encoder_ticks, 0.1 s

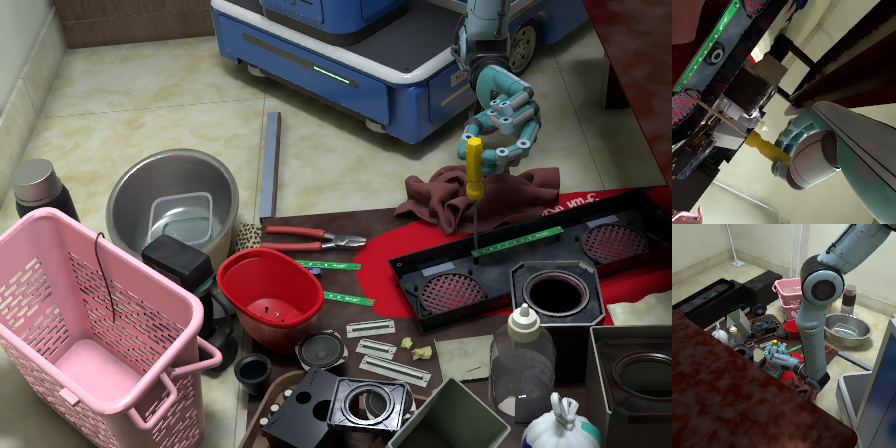R joints -84 82 49 56 40 -95 -87, 498 532 227, 99 14 1, -14 99 -4, 17, tips 18 39 147, 28 73 149, 8 73 149, -12 51 66, -26 49 61. Camera 1322 1165 1002, -50 -58 -65, -70 71 -10
1089,2984,2607,2688,2498,963,1055,17,18,39,147,28,73,149,8,73,149,-12,51,66,-26,49,61

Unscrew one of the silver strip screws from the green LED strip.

1196,2978,2640,2715,2212,899,1038,2,23,69,136,26,56,143,7,60,143,-12,52,66,-25,49,62
